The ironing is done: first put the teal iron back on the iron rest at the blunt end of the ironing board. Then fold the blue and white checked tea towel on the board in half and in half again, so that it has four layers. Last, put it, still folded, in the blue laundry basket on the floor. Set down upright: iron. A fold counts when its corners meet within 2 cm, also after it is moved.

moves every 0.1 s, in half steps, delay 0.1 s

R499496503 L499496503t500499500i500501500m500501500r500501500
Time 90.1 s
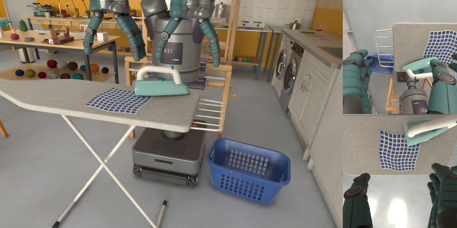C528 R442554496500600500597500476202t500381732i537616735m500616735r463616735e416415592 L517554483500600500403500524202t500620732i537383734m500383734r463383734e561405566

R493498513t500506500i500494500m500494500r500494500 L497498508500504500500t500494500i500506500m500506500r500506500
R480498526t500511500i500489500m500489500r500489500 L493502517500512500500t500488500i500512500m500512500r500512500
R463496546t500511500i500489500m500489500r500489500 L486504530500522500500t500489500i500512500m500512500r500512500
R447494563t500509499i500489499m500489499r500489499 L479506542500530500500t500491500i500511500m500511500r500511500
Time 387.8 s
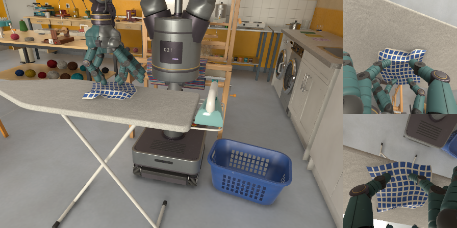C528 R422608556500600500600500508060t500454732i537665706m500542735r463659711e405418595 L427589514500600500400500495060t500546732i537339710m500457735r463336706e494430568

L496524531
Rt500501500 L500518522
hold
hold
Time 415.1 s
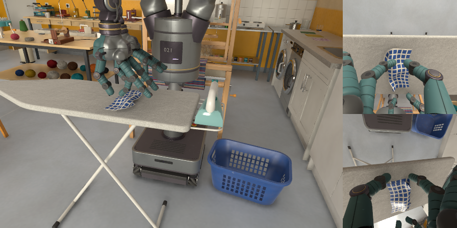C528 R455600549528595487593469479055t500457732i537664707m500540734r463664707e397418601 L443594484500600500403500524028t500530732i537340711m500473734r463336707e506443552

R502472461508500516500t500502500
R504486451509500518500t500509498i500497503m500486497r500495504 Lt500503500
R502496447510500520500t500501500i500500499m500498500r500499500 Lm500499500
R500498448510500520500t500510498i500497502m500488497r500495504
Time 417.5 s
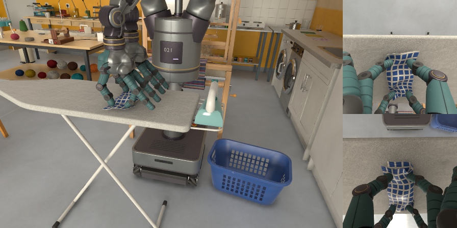C528 R455608526501600500597499476045t500462732i537664706m500535734r463665706e423427579 L445608485500600500403500524045t500538732i537340711m500465734r463336707e504451550

Lm500499501
R501500502 L503500501
R501502502 L503502501
Lm500498501
hold
Rt500498501 L503502501
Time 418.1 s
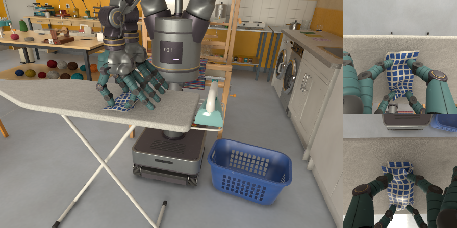C528 R455608526501600500597500476045t500462731i537664706m500536734r463665706e423427578 L445608484500600500403500524045t500538732i537340711m500465735r463336707e504451550

hold
R503502501
hold
Lm500497500
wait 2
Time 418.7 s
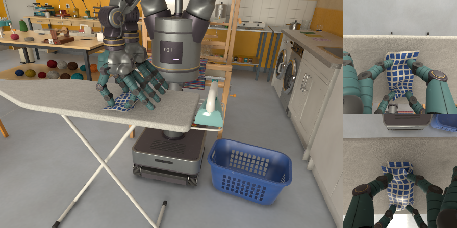C528 R455608526500600500597500476045t500462732i537664706m500536734r463665706e424427578 L445608484500600500403500524045t500538732i537340711m500464734r463336707e504451550

R501502502500500500500t500498501 L504502503500500500500
R503502501501500502500 L503502501499500498500m500498501
hold
Lt500501500
L504502503
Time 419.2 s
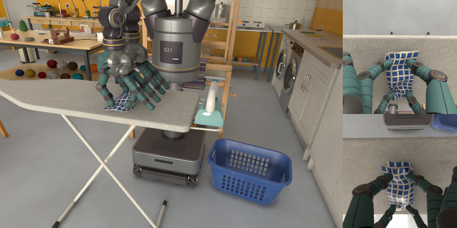C528 R455608526499600501597501476045t500462732i537664706m500535734r463665706e425427578 L445608484501600500403501524045t500538732i537340711m500464734r463336707e504452550

hold
Rt500498501
Lm500498502
Rm500501501
Lt500502500
Rt500498500
Lt500501500m500497501
L501502502500500500500
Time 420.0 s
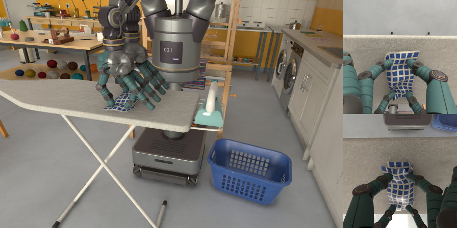C528 R455608526499600501597501476045t500462732i537664706m500535735r463665706e425427578 L445608484501600500403501524045t500539732i537340711m500465735r463336707e504452550

R501502502500500500500m500502500 L501502502499500498500
Lm500496501
hold
Rm500502501 Lt500501501
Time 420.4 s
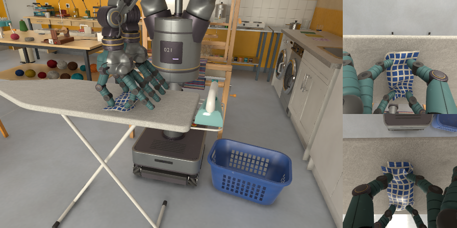C528 R455608526499600501597501476046t500462732i537664706m500536734r463665706e425427578 L445608484502600500403502524045t500538731i537340711m500464735r463336707e503452551

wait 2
Rt500502501m500498501 Lt500498501i500495496m500503500
Rt500504500m500496500 Lt500496501m500506500
Rt500505500m500495500 Lt500495500
Rt500506500m500494500 Lt500494500m500506500
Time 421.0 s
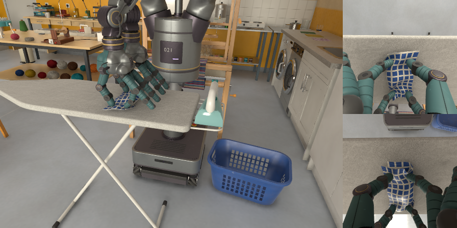C528 R455608526499600501597501476043t500463732i537664706m500535735r463665706e425427578 L445608484501600500403502524041t500537732i537337707m500467735r463336707e503452551

Rm500494500 Lt500494499m500506499
Rt500506500m500494500 L505502502t500494499m500507499
Rt500506500m500494500 Lt500494500
Rt500501499m500494499 Lm500506500
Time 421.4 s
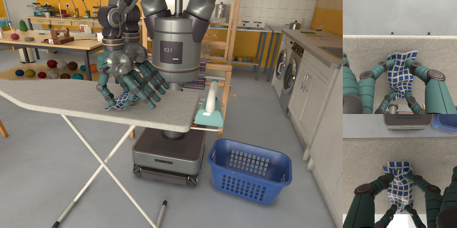C528 R455608526499600501597501476034t500468732i537664706m500530735r463665706e425427578 L445608484501600499403502524030t500531732i537336707m500473735r463336707e503452551

Rt500502499m500497499 Lt500495500m500505500
R501502502t500511496i500495504m500483494r500497503 L504504503t500494500m500505500
Rt500521493i500490508m500470488r500492507 Lt500494500m500506500
Rt500525491i500490508m500464484r500488510 L504502503t500494500m500506500
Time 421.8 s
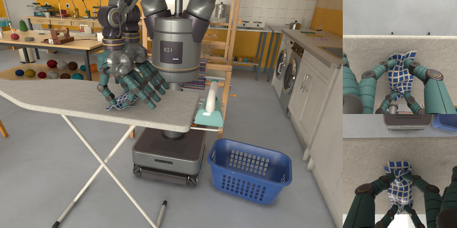C528 R455608526499600501597501476008t500477729i537659710m500514730r463661709e425427578 L445608484501600499403501524021t500527732i537336707m500477735r463336707e503451551

R503500501t500520493i500490508r500489509 Lt500494499m500502499
Rt500517494i500490507m500478491r500490508 Lt500494499
R503500501i500489507m500478490r500490507 Lt500494500
R501502502t500517493i500489507m500477490r500491506
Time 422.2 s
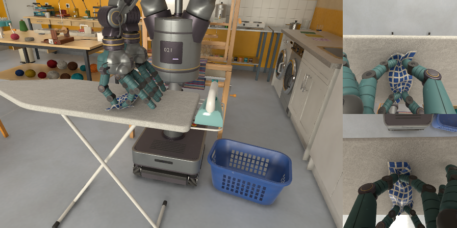C528 R455608526499600501597501476000t500482729i537646720m500510729r463648720e425427577 L445608484502600499403502524015t500521732i537336707m500478735r463336707e503451551

Rt500518493i500489507m500476489r500494504 Lt500495500
Ri500489506r500493504 Lt500495500
Ri500489506r500493504 Lt500494500
Rt500519492i500489506 Lt500495500
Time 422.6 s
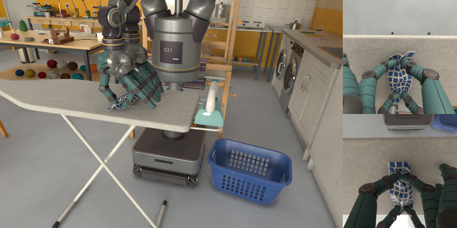C528 R455608526499600501597501476000t500482729i537634727m500510729r463639725e425427577 L445608484502600499403502524011t500517732i537336707m500478735r463336707e503451551

R503502501i500491504m500475488r500494503 Lt500494500
Rr500494503 Lt500494500
Rr500495503 Lt500494500
Rr500495502 Lt500494497i500501501m500509497r500501501
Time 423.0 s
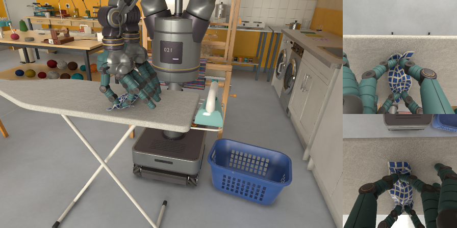C528 R455608526499600501597501476000t500482729i537624732m500510729r463632729e425427577 L445608484502600499403502524005t500511732i537336707m500477735r463336707e503451551

Lt500486493i500506505m500524491r500505505
Lt500478488i500510509m500536483r500510509
Rr500496501 Lt500477488i500510508m500536483r500512510
Li500510508r500510508
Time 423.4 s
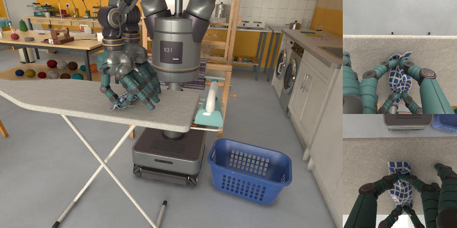C528 R455608526499600501597501476000t500482729i537624732m500510729r463628731e425427577 L445608485502600499403502524000t500509731i537343713m500481733r463343713e503452551

Li500510508r500510508
Li500511507r500510507
Li500510507r500507505
Li500507505r500503502
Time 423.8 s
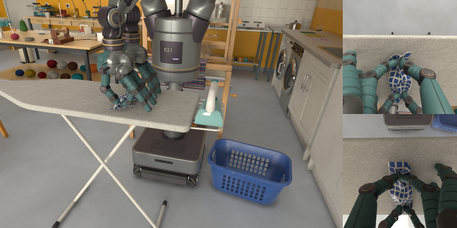C528 R455608526499600501597501476000t500482729i537624732m500510729r463624732e425427577 L445608485502600499403502524000t500509731i537357723m500481733r463359725e503452551

R501500502 L503498501i500508505
R501496502497498499500 L503496501501498502500i500502501
R501494502 L503492501502498504500i500498499
R502492504 L503490501i500501500
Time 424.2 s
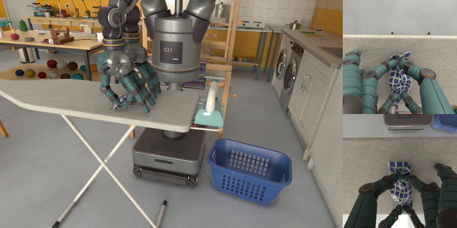C528 R455608526499600500597501476000t500482729i537624732m500510729r463624732e425427578 L445608484501600500403501523000t500509731i537363727m500481733r463360726e503451550

R504488503m500474488 L504486503i500502501
R504484503 L504484503i500501500
R505478502 L505478502i500503501
R507472501t500520491 L507472501
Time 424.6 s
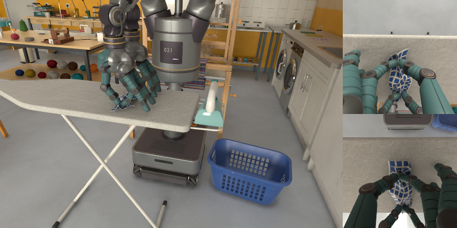C528 R455606526499600500597500477000t500482730i537624732m500510730r463624732e425425579 L446606485500600500403500523000t500509731i537364727m500481733r463360726e505449550

R511466499m500474487 L511464499i500505503
R514460497 L514458497i500506503
R517460498 L517458498i500505502
R517458498 L517458498i500502501
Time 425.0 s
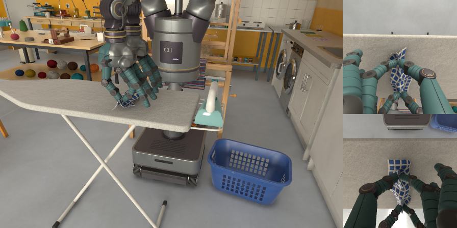C528 R457599526499600500597500477000t500482730i537624732m500510730r463624732e425421582 L448598484500600500403500523000t500509731i537371731m500481733r463360726e507444552

R515466499 L513466500i500503501
R511476499 L508474498i500503501
R504488500 L505486502
Li500502501
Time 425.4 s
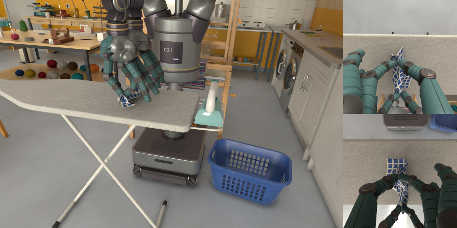C528 R459594525499600500597501477000t500482730i537624732m500510730r463624732e425418584 L449594484500600500403500523000t500509731i537374732m500481733r463360726e509440552

R501496502
Li500501500
hold
hold
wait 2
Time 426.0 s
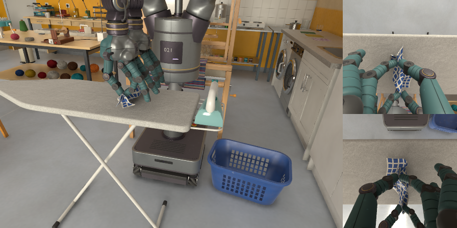C528 R459594525499600500597501477000t500482730i537624732m500510730r463624732e425418584 L450594483500600500403500523000t500509731i537376732m500481733r463360726e509440552

hold
R497476504 L496478502
R494456505 L490456503
R488436508 L486436503
R486434512 L485432506
R484434513 L484436508
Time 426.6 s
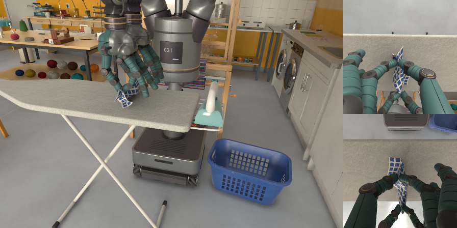C528 R458585526499600499597500477000t500482730i537624732m500510730r463624732e422411591 L447585484500600500403500523000t500509731i537376732m500481733r463360726e509435555

R483438515 L480436510
R481438521 L480438517e500484509
R481440528 L481440523
R480444535 L481444532
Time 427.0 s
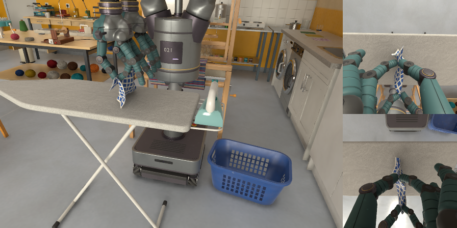C528 R454573529500600499597500477000t500482730i537624732m500510730r463624732e419404600 L443573486500600500403500523000t500509731i537376732m500481733r463360726e510429558

R479448538 L477448539
R477450543 L476450541
R475452544 L477452543
R473460548 L474458545
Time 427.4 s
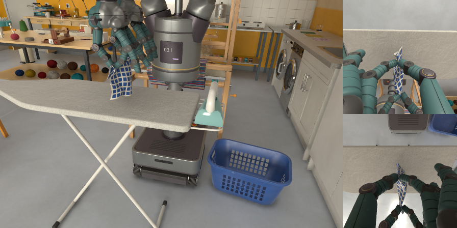C528 R450564536500600499597500477000t500482730i537624732m500510730r463624732e417398609 L439565492500600500403500523000t500509731i537376732m500481733r463360726e509423562

R469468550 L471466549
R466478551 L466476551
R465486554 L464484552
R464494557 L462492553
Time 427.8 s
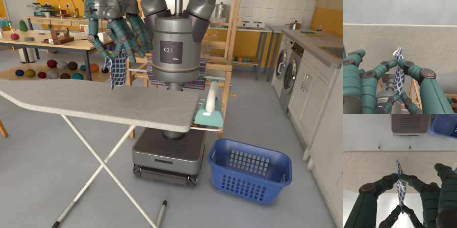C528 R443558545500600499597500477000t500482730i537624732m500510730r463624732e414392620 L433558501500600500403500523000t500509731i537376732m500481733r463360726e507418568

R465498554 L463498551
R468500548 L469498545
R477500539 L476500537
R489498522 L489498522
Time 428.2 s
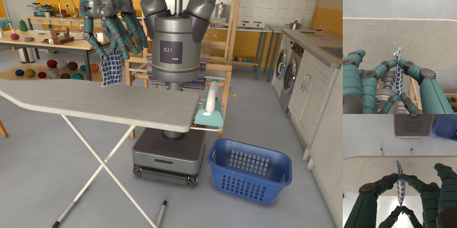C528 R435558557500600499597500477000t500482730i537624732m500510730r463624732e411389630 L424558512501600500403501523000t500509731i537376732m500481733r463360726e501416574

R498498510
hold
hold
R503496501
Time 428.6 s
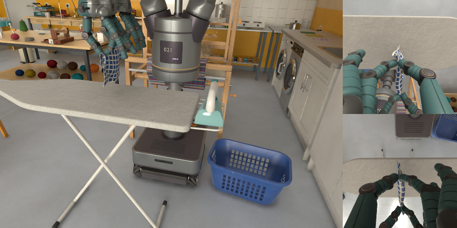C528 R434558559500600500597500477000t500482730i537624732m500510730r463624732e411389631 L423558514501600500403500523000t500509731i537376732m500481733r463360726e501416574

hold
hold
hold
L503496501
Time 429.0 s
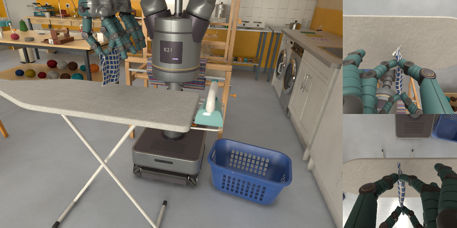C528 R434558559500600500597500477000t500482730i537624732m500510730r463624732e411389631 L423558514500600500403500523000t500509731i537376732m500481733r463360726e501416574

hold
hold
hold
hold
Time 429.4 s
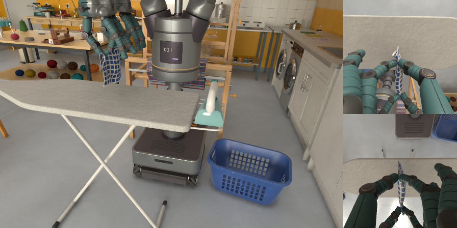C528 R434558559500600500597500477000t500482730i537624732m500510730r463624732e411389631 L423558514500600500403500523000t500509731i537376732m500481733r463360726e501416574

hold
hold
hold
hold
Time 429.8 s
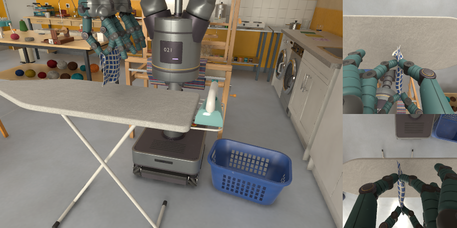C528 R434558559500600500597500477000t500482730i537624732m500510730r463624732e411389631 L423558514500600500403500523000t500509731i537376732m500481733r463360726e501416574

hold
hold
R505514502 L505514502
R507534501 L508532503
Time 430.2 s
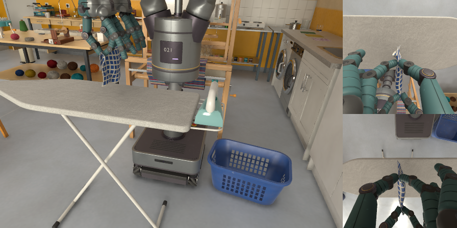C528 R434558558500600500597500477000t500482730i537624732m500510730r463624732e411389630 L423558514500600500403500523000t500509731i537376732m500481733r463360726e501416573

R509548500 L510548502
R510548497 L510550497e493530479
R515546499 L517546498
R524542499 L523542497
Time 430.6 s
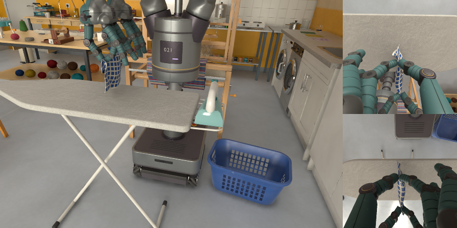C528 R435568558500600501597500476000t500482730i537624732m500510730r463624732e411394621 L425568513501600501403501523000t500509731i537376732m500481733r463360726e500421570

R533536499 L532534497
R540530495 L540530495
R543526491 L546524492
R546524490 L547524491
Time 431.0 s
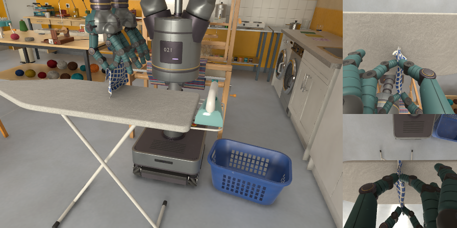C528 R441576557500600500597500476000t500482730i537624732m500510730r463624732e414397612 L431575512500600500403500523000t500509731i537376732m500481733r463360726e502422568

R547522491 L546524490
R547524491 L546524492
R547524491 L546522492
R546524492 L546522492
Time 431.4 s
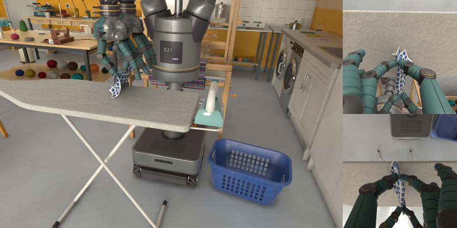C528 R449581555499600500597501476000t500482730i537624732m500510730r463624732e418400606 L438580510500600500403500523000t500509731i537376732m500481733r463360726e505422566

R546522492 L546522490
R546522492 L547524491
R546522492 L547522491e522514477
R547522491 L546520492
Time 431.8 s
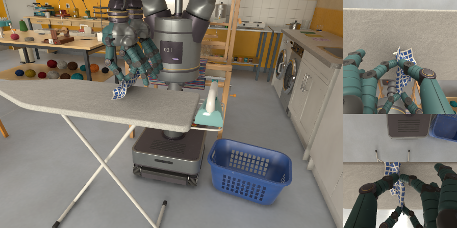C528 R459587552499600500597501476000t500482730i537624732m500510730r463624732e427404596 L448587508500600500403500523000t500509731i537376732m500481733r463360726e509423563

R543520491 L544518493
R537516494 L535516493
R521508498 L523510497
hold
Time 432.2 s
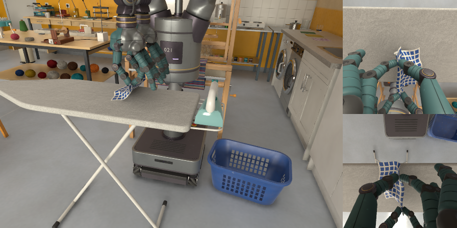C528 R466591551499600500597501476000t500482730i537624732m500510730r463624732e432406592 L455590506500600500403500523000t500509731i537376732m500481733r463360726e512423561

hold
hold
hold
hold
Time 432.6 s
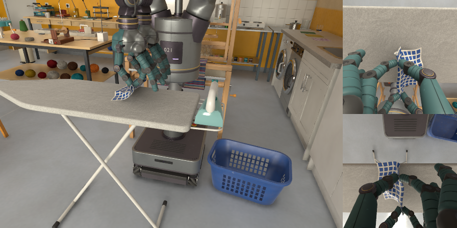C528 R467591551499600500597501477000t500482730i537624732m500510730r463624732e432406591 L456591506500600500403500523000t500509731i537376732m500481733r463360726e513424560

hold
hold
L502496504
R495498503 L496498505
R484502504 L485502506
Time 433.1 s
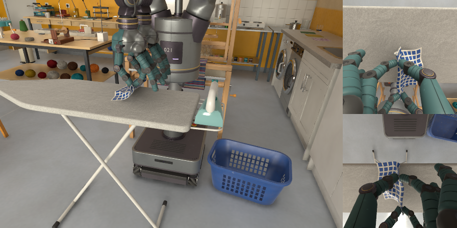C528 R467591551499600500597500477000t500482730i537624732m500510730r463624732e432406591 L456591506500600500403500523000t500509731i537376732m500481733r463360726e513424560

R474504507 L473504505
R470506507 L468506508
R471504506 L468506508
R471504506 L471506508
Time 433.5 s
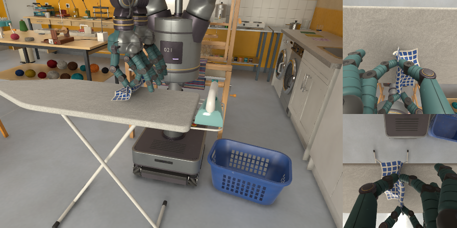C528 R461593551500600500597500477000t500482730i537624732m500510730r463624732e429407592 L450593507501600501403500523000t500509731i537376732m500481733r463360726e508427561

R471506506 L472506507
R471506506 L472508507
R473506505 L472512507
R473508505 L475516508
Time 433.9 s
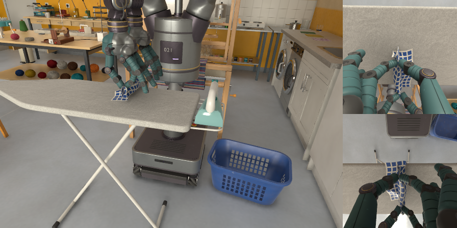C528 R456594552500600500597500477000t500482730i537624732m500510730r463624732e426408593 L445595508501600501403501523000t500509731i537376732m500481733r463360726e505429561

R476514506 L480518506
R479516507 L491524505
R485520506e488520486 L503526501
R496522505 L514524497
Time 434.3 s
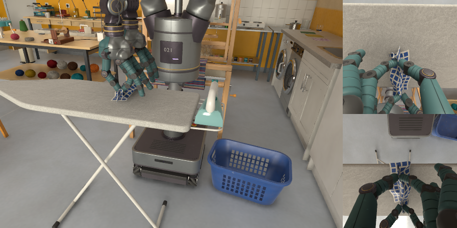C528 R450598553500600500597500477000t500482730i537624732m500510730r463624732e424410592 L441600509501600501403501523000t500509731i537376732m500481733r463360726e501433561

R507524501 L521520498
R517522498 L528518497
R523518497 L528516497
R526516498 L528518497
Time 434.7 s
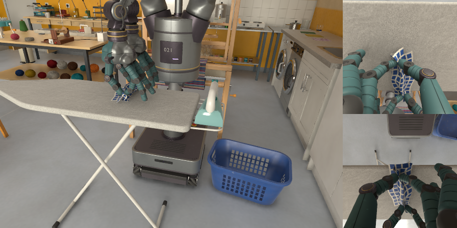C528 R452604552500600500597500476000t500482730i537624732m500510730r463624732e426414587 L445605508500600500403500523000t500509731i537376732m500481733r463360726e502435559

R525516496 L520514499e510518484
R523518497 L511506499
R519512497
hold
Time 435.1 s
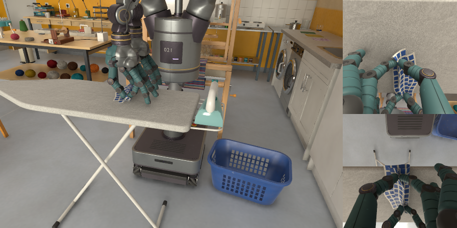C528 R456607552499600500597501477000t500482730i537624732m500510730r463624732e430416584 L447607507500600500403500523000t500509731i537376732m500481733r463360726e503436557

L501496502
R502498504
hold
hold
hold
